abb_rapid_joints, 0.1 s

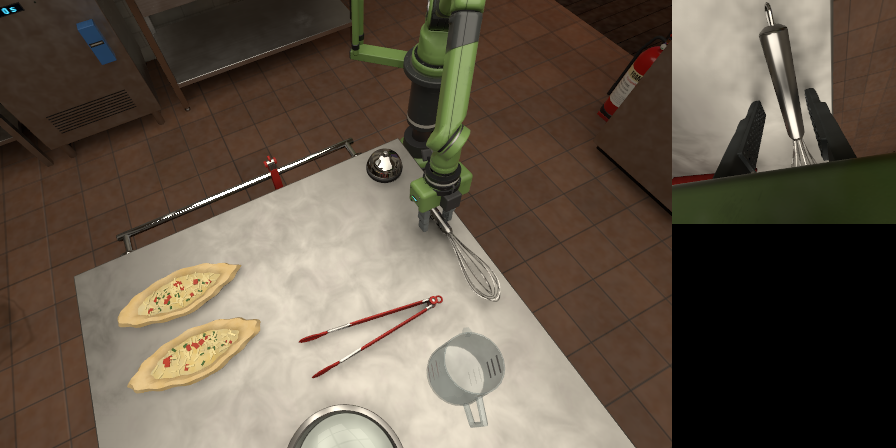R joints -10 41 94 -4 45 -52, 463 100 905, 10 10 -99, -70 72 0, 48. Camera 899 68 1628, -44 -21 -87, -32 94 -6
MoveAbsJ [-9.9,41.1,94.1,-4.2,44.9,-51.5], vmax, fine, tool0;
g_MoveTo 47.9;

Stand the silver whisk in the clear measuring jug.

MoveAbsJ [-10.7,40.3,95.5,-4.4,43.9,-47.7], vmax, fine, tool0;
